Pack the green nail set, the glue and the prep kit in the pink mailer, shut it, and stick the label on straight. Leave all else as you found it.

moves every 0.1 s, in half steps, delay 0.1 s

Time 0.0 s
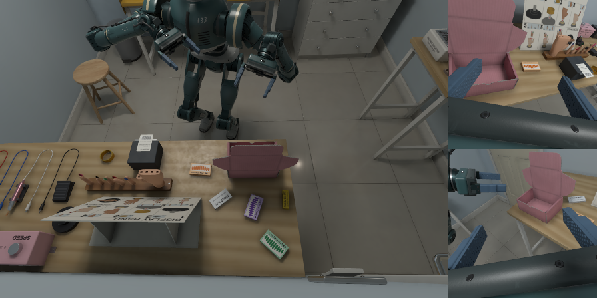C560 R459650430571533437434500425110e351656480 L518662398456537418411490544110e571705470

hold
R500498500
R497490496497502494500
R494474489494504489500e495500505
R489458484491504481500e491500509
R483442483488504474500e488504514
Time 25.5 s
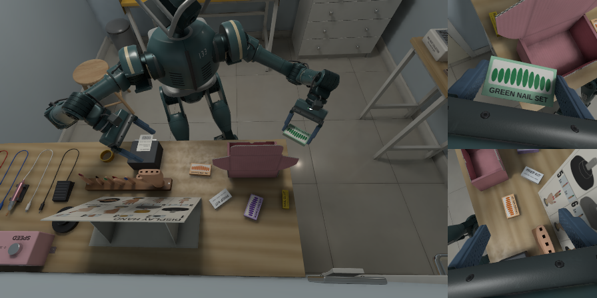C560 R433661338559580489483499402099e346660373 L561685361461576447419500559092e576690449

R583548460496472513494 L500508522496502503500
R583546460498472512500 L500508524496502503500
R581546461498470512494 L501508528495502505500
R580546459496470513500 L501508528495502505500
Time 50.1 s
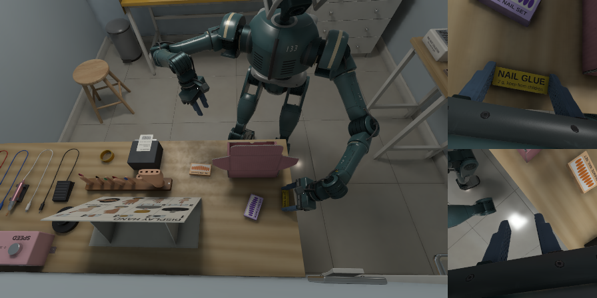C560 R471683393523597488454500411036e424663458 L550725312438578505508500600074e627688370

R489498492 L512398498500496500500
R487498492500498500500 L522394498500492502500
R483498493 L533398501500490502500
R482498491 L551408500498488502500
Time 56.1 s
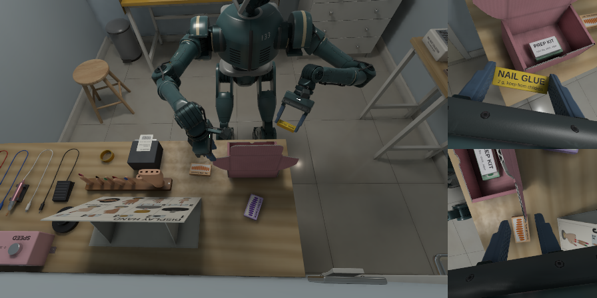C560 R483677340521598500499500400036e441648404 L553692374462570440415499552074e638683432

L433524462512466496500
L433524460512466496500
L433524462512468496500e399496437
L433524464511468494500e406476444
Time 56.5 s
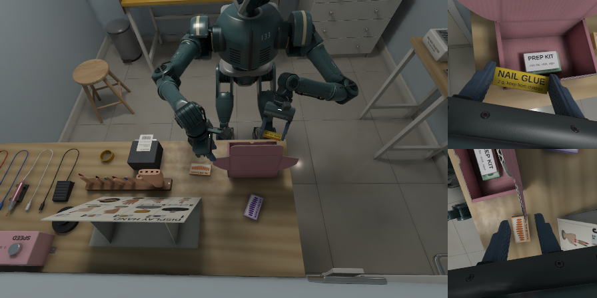C560 R483677340521598500499500400036e441648404 L539697366479577440405497530074e616687414

L436524466511470494500e407468452
L438532466510472496500e417468463
L446544468510474498500e427482475
L466558477506484499500e454504491
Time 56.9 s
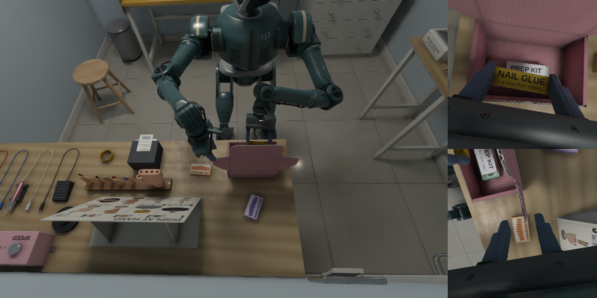C560 R483677340521598500499500400036e441648404 L525703358495582443400499508074e597681404

L486566488502494500500
L497560494
L500544498500500500513
L500524500
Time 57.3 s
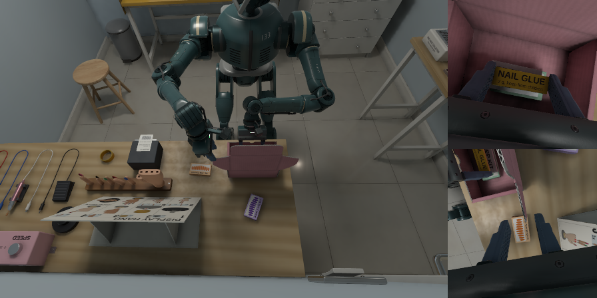C560 R483677340521598500499500400036e441648404 L521716355500584446400500500074e591684404

hold
hold
hold
hold
L500468500
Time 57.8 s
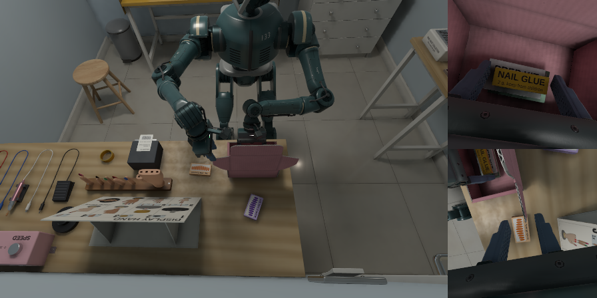C560 R483677340521598500499500400036e441648404 L521719355500584446400500500087e591685404

L504436499
L518414501
L539412504500500500497
L557416503502506500500
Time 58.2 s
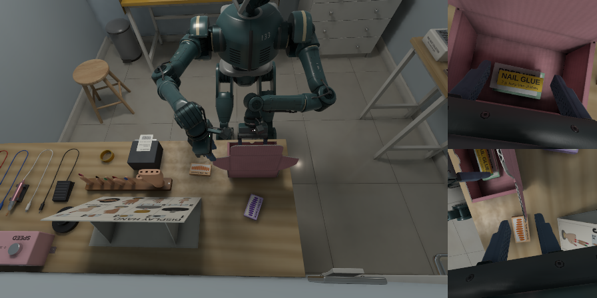C560 R483677340521598500499500400036e441648404 L522708355500584445400500500087e592680403

L563428502504514497497
L553446500505524495500
L536464498505530493497
L526472498507534493500
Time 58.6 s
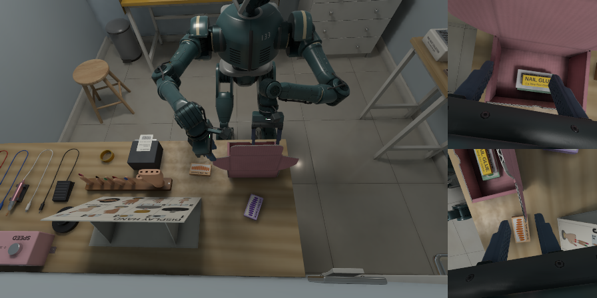C560 R483677340521598500499500400036e441648404 L534693356496585447401501510081e603673404

L524474498507536493497
L524472498507536493500
L520472499507534493497
L518468499507534493500
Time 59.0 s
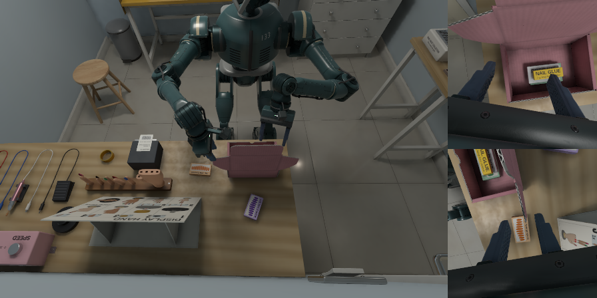C560 R483677340521598500499500400036e441648404 L539686355487588453407505535075e609669406

L516466499507534493497
L518470497507534493500
L515472495507536493497
L517478491507536493500
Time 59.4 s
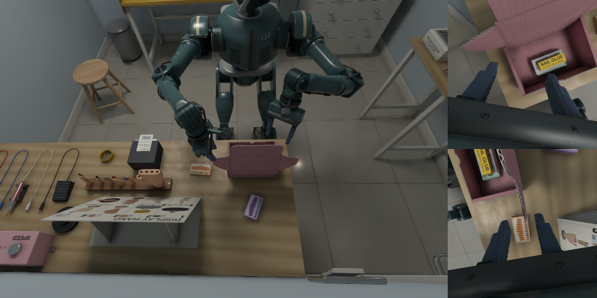C560 R483677340521598500499500400036e441648404 L543680355481590462418507557069e612665407

L518482485507534493497
L519490479507534493500
L518496475507536493497
L520500472507536493500
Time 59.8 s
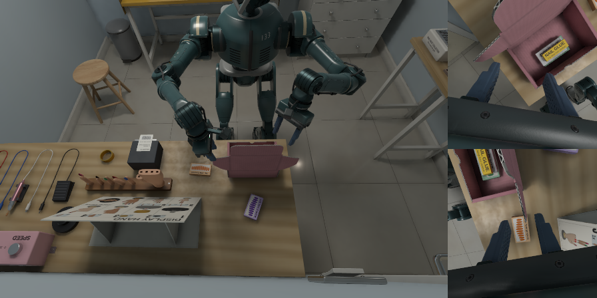C560 R483677340521598500499500400036e441648404 L546676352476593472436507577063e611662406

L520500470507536493497
L521500470507534493500
L521500470505534493497
L521502470505536493500
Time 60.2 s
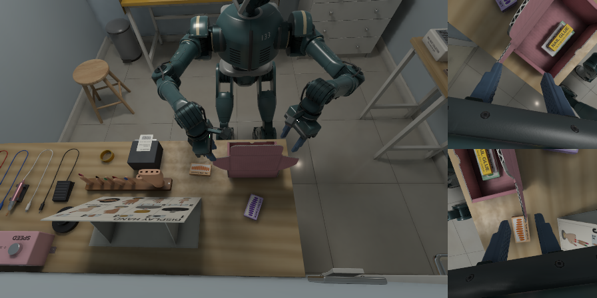C560 R483677340521598500499500400036e441648404 L551676346475595483458505591057e608659405

L521502468507536493497
L521500468507534493500
L521500470507534493497
L518500475505530493500
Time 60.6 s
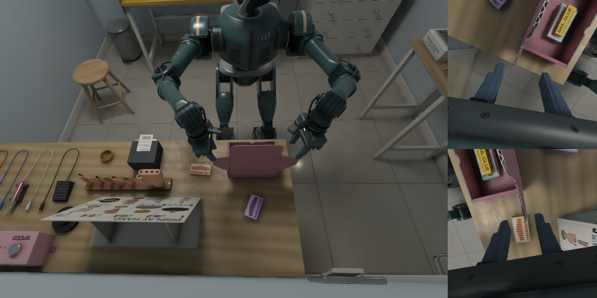C560 R483677340521598500499500400036e441648404 L555676340476597494483502598051e601654402

L515498481503524495497
L508500489
L503500495500504498497
hold
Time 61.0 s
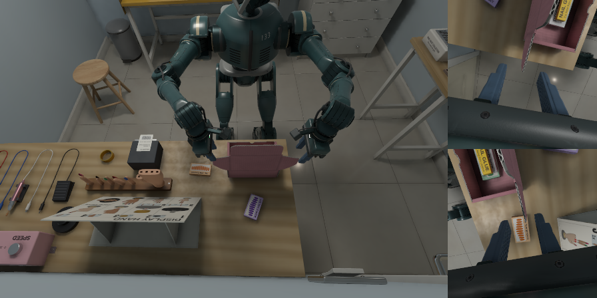C560 R483677340521598500499500400036e441648404 L558676336479598500500500600045e594650401

L500500500500500500497
hold
R500504500 L500504500500500500495
R500520498 L492520503
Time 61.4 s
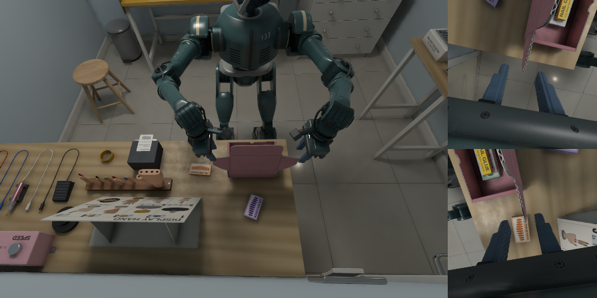C560 R483677340521598500499500400036e441648404 L558676336479598500500500600039e594650401

R501538496500500500495 L487538506500500500497
R505552495 L485552507500502500500
R508554497500500502497 L487556504500502500497
R508548499 L488550502
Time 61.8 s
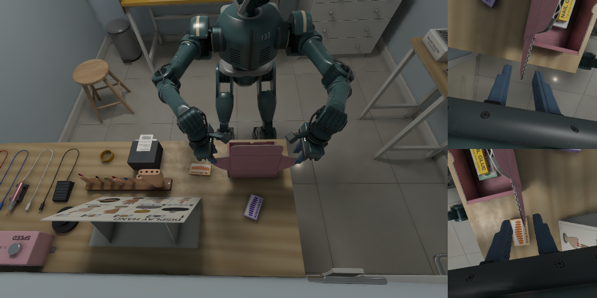C560 R484684339521598500499500400031e440652403 L556683337479598500501500600031e596654401

R508538501 L490542500
R506522501 L494526501
hold
R500500500
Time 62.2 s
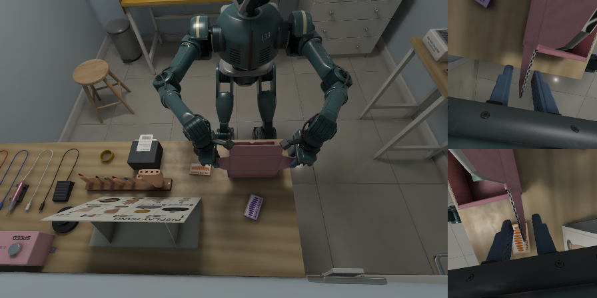C560 R485692339520598500499500400028e439656403 L554692337480598500501500600028e597659401

hold
R500500500500500498472 L500500500500500500472
R500500500
hold
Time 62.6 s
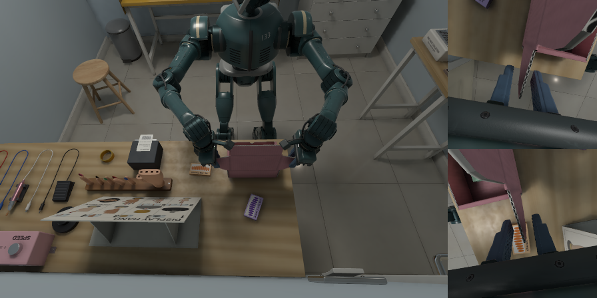C560 R485692339521598500499500400028e439656403 L554692337479598500501500600022e597659401

hold
hold
hold
L500500500500498500500
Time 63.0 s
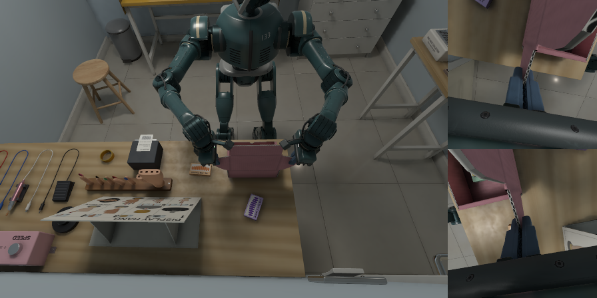C560 R485692339521598500499500400003e439656403 L554692337479598500501500600002e597660401

R501500504500510500500 L501500504500490500500
R501500508500522500500 L499500508500480500500
R502500512500530500500 L498500512500470500500
R502500514500534500500 L498500512500466500500
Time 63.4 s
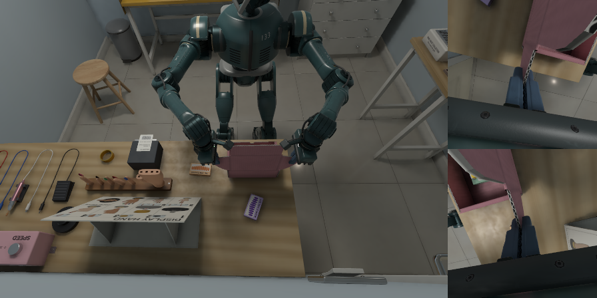C560 R485692340521598498491500400002e437657404 L554692338480598499494500600002e599660402

R504498513500536500500 L496500515498464500500
R504498513500536500500 L496500515498464500500
R507500515502538500500 L494500515500464500500
R507500515502538500500 L494500513500464500500e511516506
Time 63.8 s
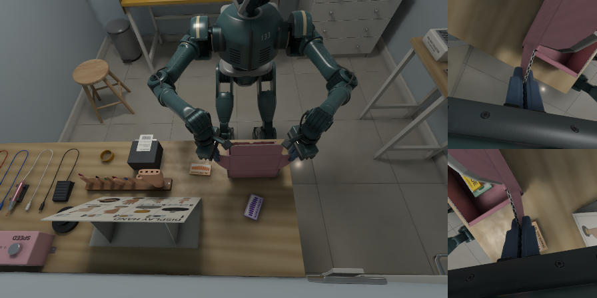C560 R486692343520598492467499406002e433657406 L554692341480598493469500595002e604662403

R508500513500536500500 L492500513498464500500
R508500515498536500500 L490500514496464501500
R508502515498536498500 L490500514494464501500
R510502515496536499500 L490502514494464501500
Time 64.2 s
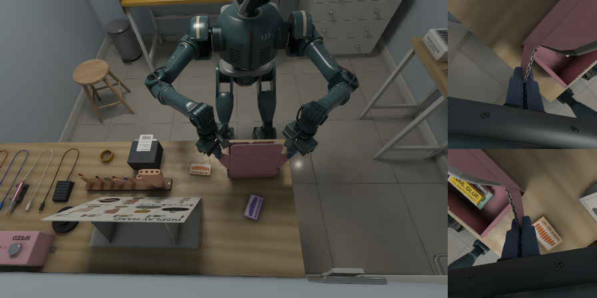C560 R487692346517598486443499418002e430658407 L552692344482598488445501584002e606665404

R512502514496536499500 L488502514494464501500
R512502514498536498500 L488502514494464501500
R512502514498536498500 L488504512494466503500
R514502512496536499500 L485504510492466503500
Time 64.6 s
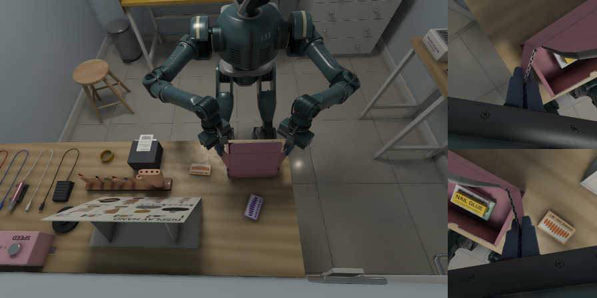C560 R489692349514597479423497436002e427658408 L551692347486597480425503566002e608667405

R514502512495536497500 L485502510492464503500
R514504512495534497500 L486502512492466503500
R516504510495534497500 L485504510490466504500
R516504510495534495500 L483506509490466504500
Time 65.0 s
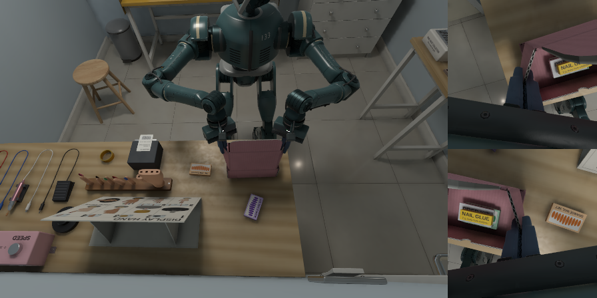C560 R492693351509595471409496459002e427659409 L548692349491596473410503544002e608668405

R516504512493534495500 L483506509491466506500
R516506512493534495500 L483506509489468506500
R518506509491532493500 L484506511487468506500
R518506509491532493500 L483508509487468506500
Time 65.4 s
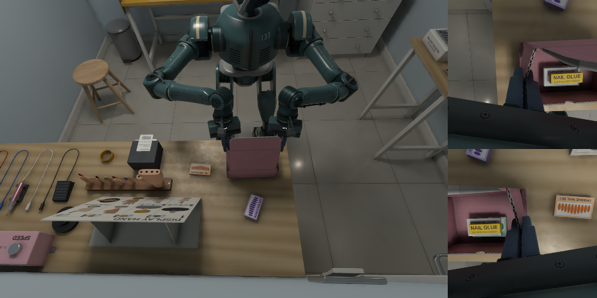C560 R494694353503593464401497484002e428659408 L546693351495594466402502520002e608670405

R518508511487530492500 L484510511483470507500
R516512512481526493500 L484512511479474507500
R510516515475516496500 L488516514475482506500
R507520515469506499500 L490520516470492503500
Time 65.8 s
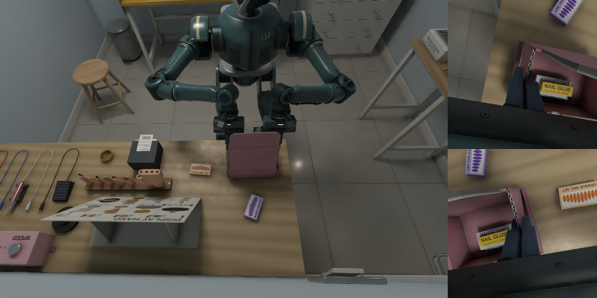C560 R497696355498588453400502507002e429661408 L543695353500589455400499496002e607672405

R502522514468494503500 L495524517466500501500
R500522514469486507500 L497524517467506499500
R498516512475484510500 L498520514471510497500
R499514508483486509500 L498516511477510498500
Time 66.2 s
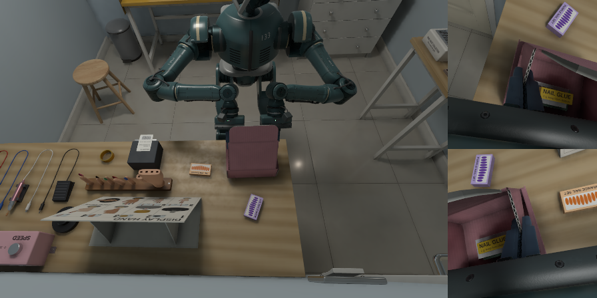C560 R497700358498575434400503506002e425665410 L543699356502577436400496493002e611677408

R501508504491490506500 L497510507488508498500
hold
hold
hold
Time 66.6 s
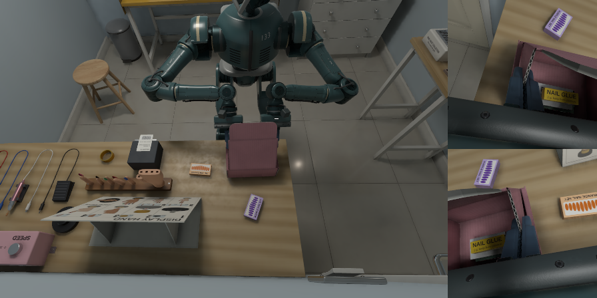C560 R496702359500569427400500500002e422667412 L543701358501570428400498497002e614679410

L496502499498504500514
hold
hold
hold
L500490512
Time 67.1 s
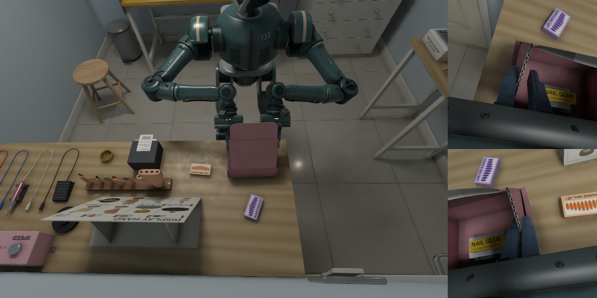C560 R497702359500570428400500499002e423667412 L543701358500569428400498498016e614680411

L501468534500502498500
L505452546497508496504e516466499
L511454541495516495500e530462507
R500502500 L518468523492524491507
